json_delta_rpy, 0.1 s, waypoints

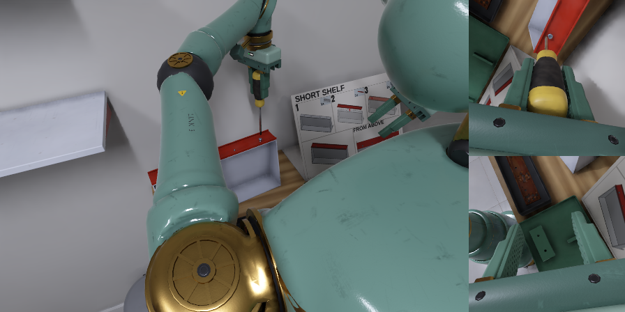R 394 -249 1140, 14 65 -75, 98 -20 1, 54. L 556 20 1211, -1 -1 -100, 91 42 -1, 29. Base. Camera -80 229 1568, 74 -15 -66, -25 -97 -7

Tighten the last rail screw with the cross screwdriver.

{"right": {"position": {"x": 0.1, "y": 1.4, "z": -0.3}, "rotation": {"roll": -0.2, "pitch": 0.0, "yaw": -0.3}}, "left": {"position": {"x": 0.9, "y": -6.8, "z": -0.2}, "rotation": {"roll": -0.1, "pitch": -0.2, "yaw": 5.3}, "grip": 0.00}}
